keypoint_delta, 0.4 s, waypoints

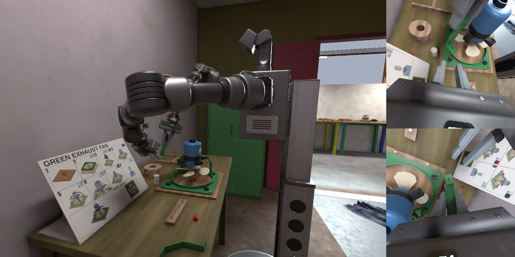R -145 217 939, -31 95 -8, -89 -32 -32, 21. L -179 257 853, 28 69 66, 93 -1 -38, 24. Base. Camera 459, 0 14 99, 100 0 0

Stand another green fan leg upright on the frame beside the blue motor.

R499520476505498520540516550 L555511453442543473436543443 B500500500
